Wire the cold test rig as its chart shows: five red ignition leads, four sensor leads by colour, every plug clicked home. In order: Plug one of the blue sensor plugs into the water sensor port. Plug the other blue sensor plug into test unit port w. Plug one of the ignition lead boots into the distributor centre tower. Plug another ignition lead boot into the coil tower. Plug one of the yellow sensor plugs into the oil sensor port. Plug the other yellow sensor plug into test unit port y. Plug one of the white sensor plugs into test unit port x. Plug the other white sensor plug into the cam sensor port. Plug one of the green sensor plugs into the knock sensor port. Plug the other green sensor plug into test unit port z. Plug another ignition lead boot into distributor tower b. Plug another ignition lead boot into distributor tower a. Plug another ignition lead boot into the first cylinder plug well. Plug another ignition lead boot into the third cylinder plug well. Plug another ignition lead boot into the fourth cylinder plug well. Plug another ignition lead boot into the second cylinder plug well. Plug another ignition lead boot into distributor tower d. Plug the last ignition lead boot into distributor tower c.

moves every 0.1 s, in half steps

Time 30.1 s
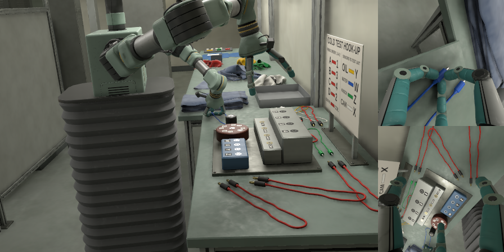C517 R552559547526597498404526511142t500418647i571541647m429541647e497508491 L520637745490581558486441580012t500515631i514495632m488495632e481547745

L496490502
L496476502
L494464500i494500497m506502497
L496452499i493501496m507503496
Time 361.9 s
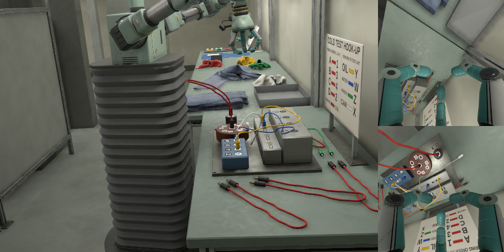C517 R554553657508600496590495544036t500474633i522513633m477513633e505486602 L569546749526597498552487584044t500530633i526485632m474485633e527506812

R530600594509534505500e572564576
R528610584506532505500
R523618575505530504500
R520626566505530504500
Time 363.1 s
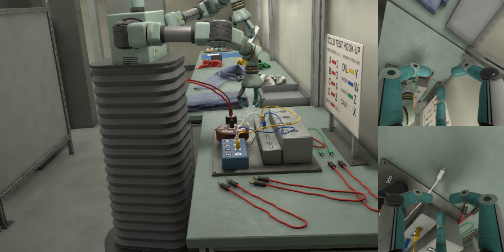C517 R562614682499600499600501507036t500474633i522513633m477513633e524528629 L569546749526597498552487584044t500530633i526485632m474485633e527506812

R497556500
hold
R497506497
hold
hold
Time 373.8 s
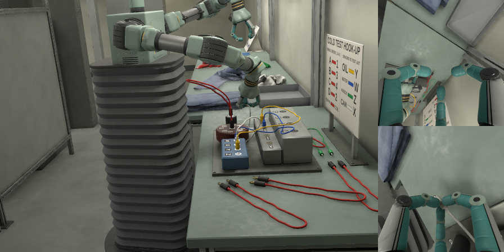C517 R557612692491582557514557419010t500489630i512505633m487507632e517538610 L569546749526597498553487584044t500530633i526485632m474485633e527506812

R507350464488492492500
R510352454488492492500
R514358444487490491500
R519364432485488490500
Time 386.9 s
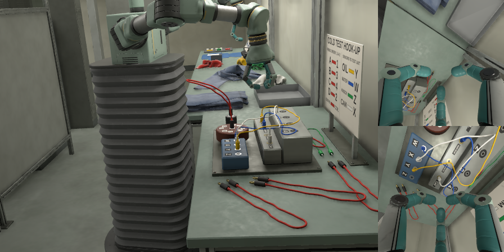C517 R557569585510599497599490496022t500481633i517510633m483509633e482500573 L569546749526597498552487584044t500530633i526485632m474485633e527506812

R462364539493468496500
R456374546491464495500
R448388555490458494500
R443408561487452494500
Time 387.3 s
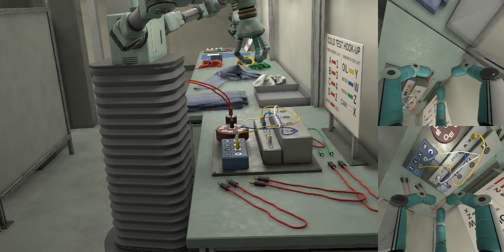C517 R551549591514599495598487516022t500481633i517510633m483509633e475491573 L569546749526597498552487584044t500530633i526485632m474485633e527506812

R437430568485448493500
R436462569484446494500
R437492568482444493500
R448520555484450494500
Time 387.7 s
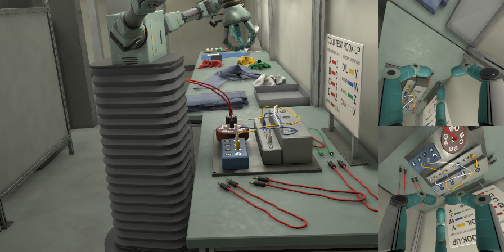C517 R543540601520598492590485541022t500481633i517510633m483509633e469487572 L569546749526597498552487584044t500530633i526485632m474485633e527506812

R462538539488460495500e491514489
R478538523493476499500e501516493
R488526511497488500500e505512497
Re506506500
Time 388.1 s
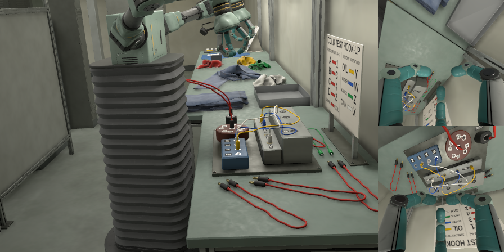C517 R537546607524597490578487561022t500481633i517510633m483509633e467489570 L569546749526597498552487584044t500530633i526485632m474485633e527506812

hold
hold
hold
hold
hold
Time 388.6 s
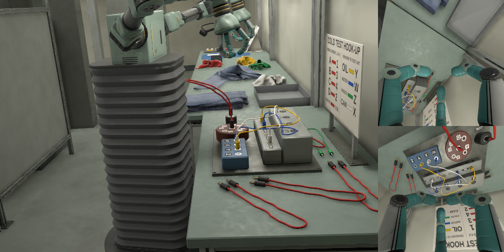C517 R537547607524597490578487561022t500481633i517510633m483509633e467489570 L569546749526597498553487584044t500530633i526485632m474485633e527506812

B500499497
B501496487
B503492472
B505488457
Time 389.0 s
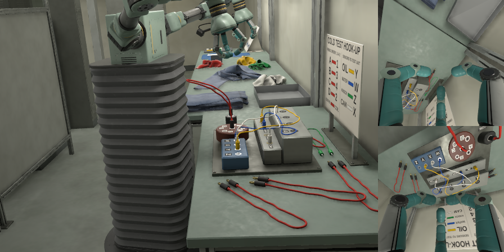C517 R532546601523597488581488557022t500481633i517510633m483509633e462489567 L571546741526597497557488582044t500530633i526485632m474485633e531506808

B506485444
B506482434
B507480426
B507478421
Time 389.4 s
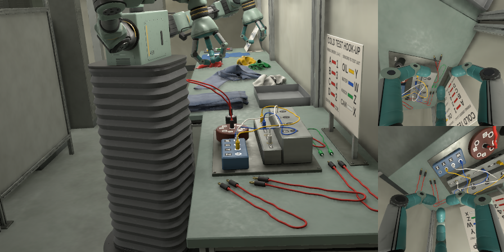C517 R516547579521597485589487543022t500481633i517510633m483509633e439489558 L576546711525597493569487571044t500530633i526485632m474485633e548506782

B507478420
B507478422
B507480427
B506482435
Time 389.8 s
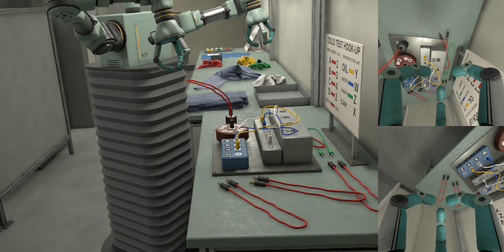C517 R487547556518597481596487523022t500481633i517510633m483509633e408489552 L575546672523597488583487555044t500530633i526485632m474485633e563506747

B505485446
B504489459
B503493474
hold
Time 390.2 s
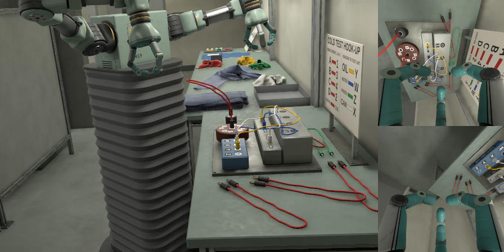C517 R468547545515597479599487511022t500481633i517510633m483509633e390489551 L570546649521597485589487544044t500530633i526485632m474485633e568506726

hold
hold
hold
hold
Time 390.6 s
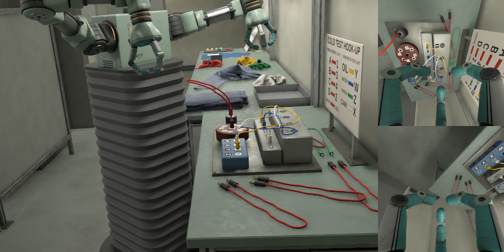C517 R469546546515597479599487511022t500481633i517510633m483509633e390489551 L571546650521597485589487544044t500530633i526485632m474485633e568506726

hold
R496500499 L496498499
R499508502e506512500 L497508500e501512496
R499522504e506528500 L499524504e501528496
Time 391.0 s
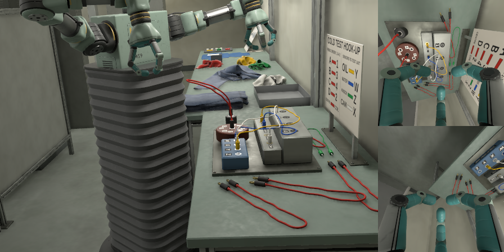C517 R469547546515597479599487511022t500481633i517510633m483509633e390489551 L570546649521597485589487544044t500530633i526485632m474485633e568506726

R499544504e506548500 L499544504e501548496
R497560503e505562497 L499560504e501564496
R499568502e505566497 L499568502e503568497
R497566500e505564497 L497566500e503566497
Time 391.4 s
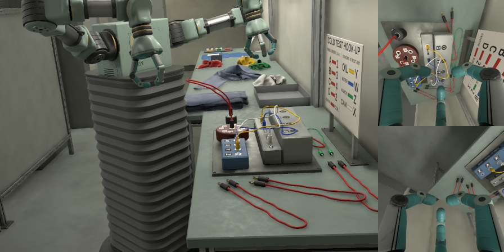C517 R469557546515597479599487511022t500481633i517510633m483509633e390497551 L571556650521597485589487544044t500530633i526485632m474485633e568515726

R499556502e504558498 L497556500e501560496
R499552502e504558498 L497552503e501558496
R497550503e504556498 L497550503e501556496
R499544502e504552501 L499544502e500550494
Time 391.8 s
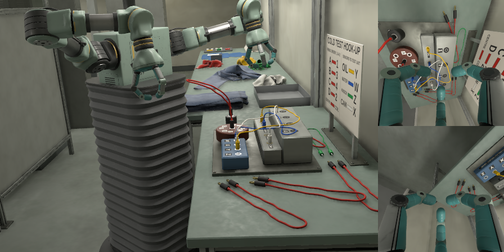C517 R469567546515597479599487511022t500481633i517510633m483509633e390507551 L570566650521597485589487544044t500530633i526485632m474485633e568524726

R499528502e504540501 L499528502e500538494
R499512502e506522502
hold
hold
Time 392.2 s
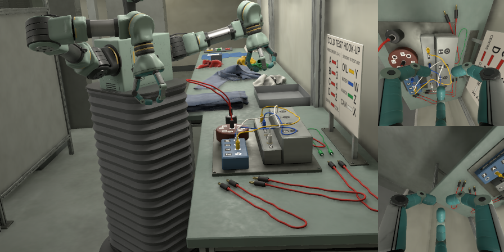C517 R469569546515597479599487511022t500481633i517510633m483509633e390512551 L570568650521597485589487544044t500530633i526485632m474485633e568529726

hold
hold
L502486504500492503500t500497500i499501500m501501500
L511472509498484506500t500498500
L527460520498466512500t500496499i495502498m505503498
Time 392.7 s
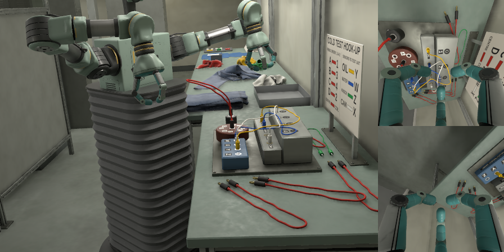C517 R469569546515597479599487511022t500481633i517510633m483509633e390512551 L571567650521597486588488547041t500528632i525486632m475486633e568528726

L542462533497450516500t500499500i499500500m501500500
L559478545499440520500t500497499i496502499m504502499
L568498550499436520500t500498501i499501501m501501501
L573522554500436518500t500499499i498501499m502502499
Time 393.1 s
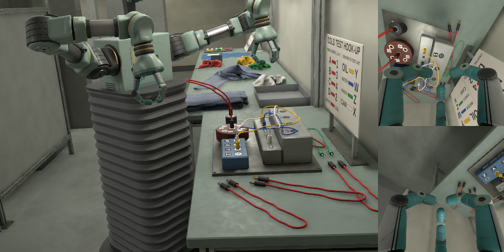C517 R469569546515597479599487511022t500481633i517510633m483509633e390512551 L579563656514598490571497570034t500525632i522487632m478487632e567525730

L573540554501436517500t500500501i500500501m500500501
L569562551503438515500t500499499i497502499m503502499
L566582548503440515500t500501501i501500501m500499501
L559602545504444514500t500500501i501500501
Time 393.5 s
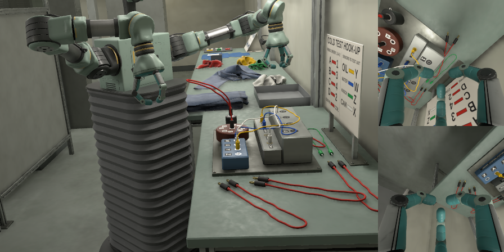C517 R469569546515597479599487511022t500481633i517510633m483509633e390512551 L589570663509599494546502589032t500525632i520488632m479488632e567529733

L553618540504448511500t500500501i501499501m499499501
L542632533505456510500
L535644527505460507500
L524652521503468505500
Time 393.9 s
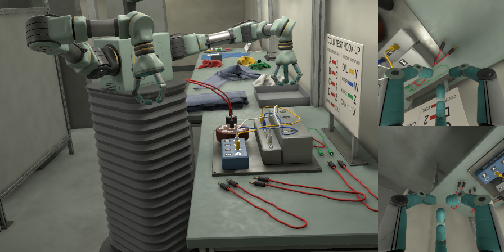C517 R469569546515597479599487511022t500481633i517510633m483509633e390512551 L598592670502600498517501599034t500525633i521487633m479487633e568538735

L517650514502474504500
L508630509502482501500
L503600505
L499558502
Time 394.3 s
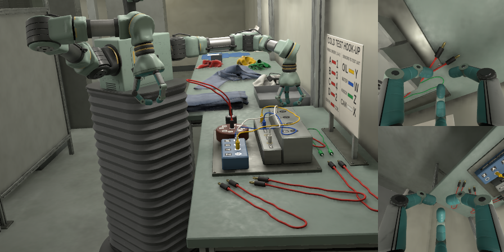C517 R469569546515597479599487511022t500481633i517510633m483509633e390512551 L601613672500600500505500600034t500525633i521487633m479487633e568548734

L497526500
L497506500
hold
hold
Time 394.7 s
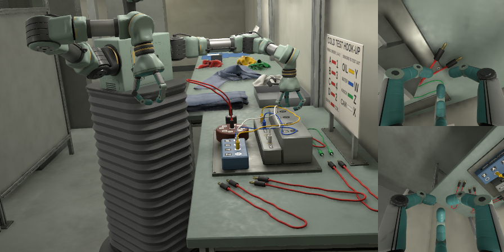C517 R469569546515597479599487511022t500481633i517510633m483509633e390512551 L601618672500600500504500600034t500525633i521487633m479487633e568549734

hold
hold
L497496500
L496496499
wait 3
L490514505
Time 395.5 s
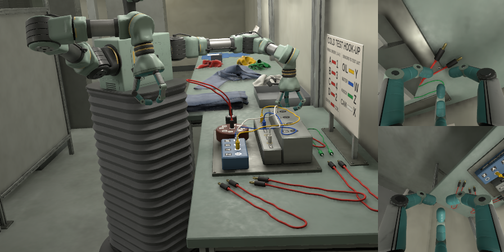C517 R469569546515597479599487511022t500481633i517510633m483509633e390512551 L601618671500600500504500600034t500525633i521487633m479487633e568549734

L485530508500502500500
L478546513
L477550515500504500500
L477552515
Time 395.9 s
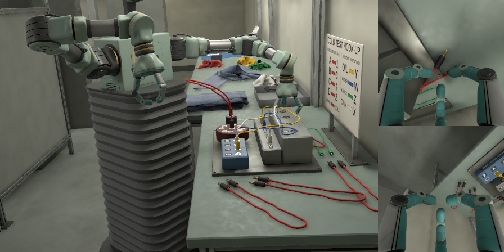C517 R469569546515597479599487511022t500481633i517510633m483509633e390512551 L598624673500600500505500600034t500525633i521487633m479487633e568552736

L479552516
L484548510500502500500
L489544507
L496534502
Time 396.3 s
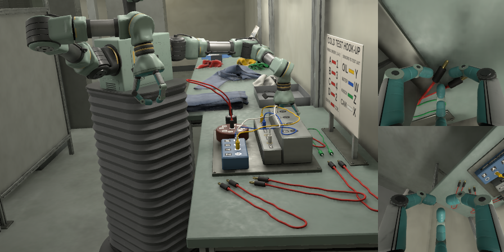C517 R469569546515597479599487511022t500481633i517510633m483509633e390512551 L596634675500600500507500600034t500525633i521487633m479487633e567555737

L497524500t500495500i497502500m504502500
L496512499t500487500i490506500m510506500
L491506498i490506500m510506500
L488502498t500501499i499501499m501501499
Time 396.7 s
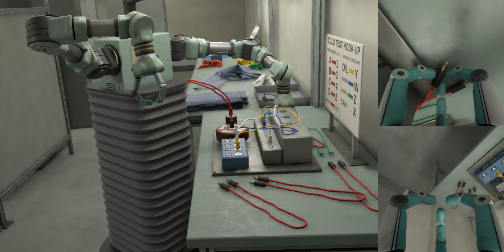C517 R469569546515597479599487511022t500481633i517510633m483509633e390512551 L595636674500600500507500600018t500515634i516491634m485492634e567557736

L488500498t500501496i496503495m504501495
L491500498t500497494i491505492m509503492
L496496499t500494495i489505492m510504492
L497488500t500495498i490505494m508503495
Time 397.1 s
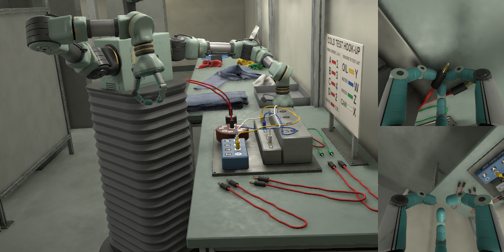C517 R469569546515597479599487511022t500481633i517510633m483509633e390512551 L594637674500600500507500600016t500516629i515491630m487494629e567557736

L500476503m507501496
L506458515500508500500m506499498
L514444533500516500500
L524444555500522500500i491507494
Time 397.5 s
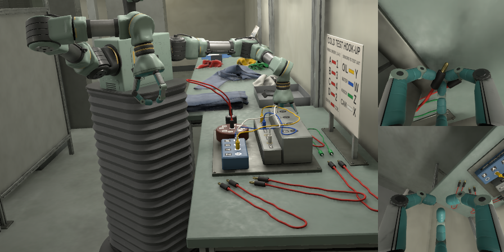C517 R469569546515597479599487511022t500481633i517510633m483509633e390512551 L596631677500600500511500599016t500515630i515491631m487494629e567555738

L533454570500524500500
L538468579500526500500i490507493
L540478583500526500500
L541486585500526500500m507499497
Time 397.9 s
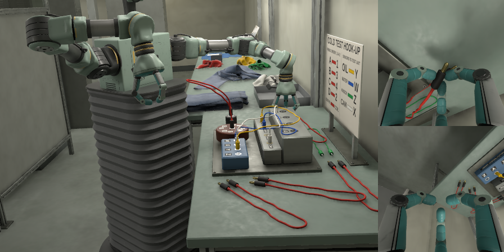C517 R469569546515597479599487511022t500481633i517510633m483509633e390512551 L602626689500600500525500597016t500516630i516491631m487494630e564553746

L543490586500524500500i490508493
L541496587500524500500
L541500585500524500500
L540506586500524500500m506499498
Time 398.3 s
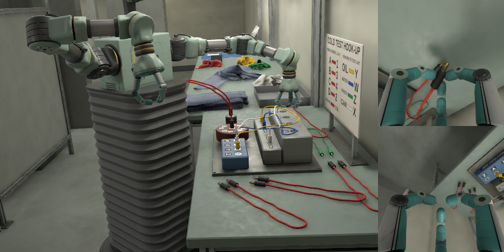C517 R469569546515597479599487511022t500481633i517510633m483509633e390512551 L609626703500600500538500592016t500516630i516491631m488494630e561552753

L541512585501524498500
L540518583501524498500
L538526579500524497500e495504509
L534538574500524500500e497508500
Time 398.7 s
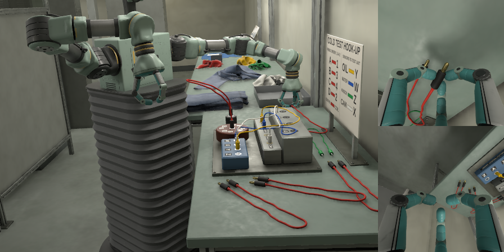C517 R469569546515597479599487511022t500481633i517510633m483509633e390512551 L615629716500600500550500586016t500516630i516491631m487494630e560553756

L531546566500524500500e501512493
L522548548500520500500i490508492m507498497
L514544530501514498500t500498499i492507494m505500498
L504528514t500499499i497502498m502500499
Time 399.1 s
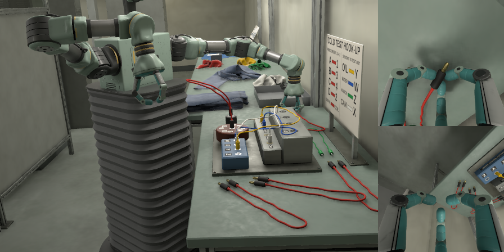C517 R469569546515597479599487511022t500481633i517510633m483509633e390512551 L619636724499600500559500581016t500516630i516491631m488494630e560555755

Lt500501500i500499500m499500500
Lt500502500i501499500m498499500
Lt500503500i502499500m497498500
Lt500504500i503499500m496497500
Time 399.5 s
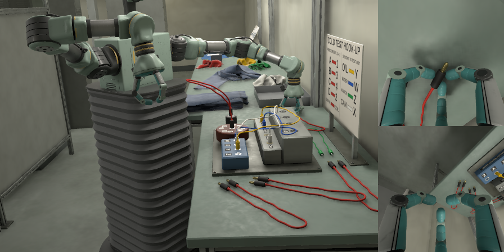C517 R469569546515597479599487511022t500481633i517510633m483509633e390512551 L619638724500600500560500580020t500518630i518490632m485494630e560556755

Lt500508501i506497500m492494501
Lt500506502i505497501m493494502
Li503498501m496496502
Lt500502501i500500501
